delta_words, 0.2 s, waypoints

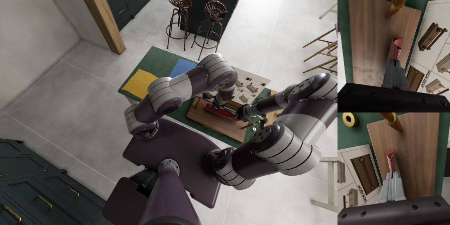R 460 714 253, 8 98 15, -44 17 -88, 2. L 308 713 328, 8 98 15, 44 -17 88, 2. Base. Camera 851, 0 93 36, 100 0 0

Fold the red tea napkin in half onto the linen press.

R left 6 down 10 near 12 close 2 L left 7 down 11 near 13 tipaway 0 close 2 B500500500
